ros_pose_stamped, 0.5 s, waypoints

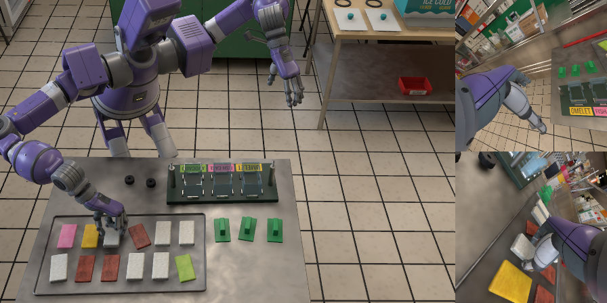R 530 -295 843, 33 -17 -93, 45 89 0, 26, tips 15 18 124, 15 74 125, 6 44 68, -10 41 60. L 500 294 1133, 0 0 -100, -100 0 0, 96, tips 15 12 123, 21 -106 124, 4 -106 125, -13 -107 122. Base. Camera 1419 -445 2019, -61 37 -70, 50 87 3
right_pose: {position: {x: 0.5305, y: -0.2949, z: 0.8434}, orientation: {x: 0.229, y: 0.955, z: -0.045, w: 0.182}}
right_gripper: {position: 0.0260}
right_thumb: {thumb_x: 0.0153, thumb_y: 0.0179, thumb_z: 0.1241}
right_index: {index_x: 0.0154, index_y: 0.0740, index_z: 0.1253}
right_middle: {middle_x: 0.0061, middle_y: 0.0438, middle_z: 0.0680}
right_ring: {ring_x: -0.0099, ring_y: 0.0411, ring_z: 0.0604}
left_pose: {position: {x: 0.5003, y: 0.2944, z: 1.1325}, orientation: {x: -0.707, y: 0.707, z: 0.000, w: 0.000}}
left_gripper: {position: 0.0960}
left_thumb: {thumb_x: 0.0150, thumb_y: 0.0120, thumb_z: 0.1231}
left_index: {index_x: 0.0211, index_y: -0.1057, index_z: 0.1242}
left_middle: {middle_x: 0.0040, middle_y: -0.1062, middle_z: 0.1253}
left_ring: {ring_x: -0.0126, ring_y: -0.1069, ring_z: 0.1215}
base: {forward: 0.0000, left: 0.0000, turn_left: 0.000}

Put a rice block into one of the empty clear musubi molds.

right_pose: {position: {x: 0.5302, y: -0.2841, z: 0.8835}, orientation: {x: 0.229, y: 0.955, z: -0.045, w: 0.182}}
right_gripper: {position: 0.0114}
right_thumb: {thumb_x: 0.0159, thumb_y: 0.0230, thumb_z: 0.1236}
right_index: {index_x: 0.0159, index_y: 0.0689, index_z: 0.1246}
right_middle: {middle_x: 0.0061, middle_y: 0.0437, middle_z: 0.0675}
right_ring: {ring_x: -0.0098, ring_y: 0.0407, ring_z: 0.0608}
left_pose: {position: {x: 0.5003, y: 0.2946, z: 1.1325}, orientation: {x: -0.707, y: 0.707, z: 0.000, w: 0.000}}
base: {forward: 0.0000, left: 0.0001, turn_left: 0.000}
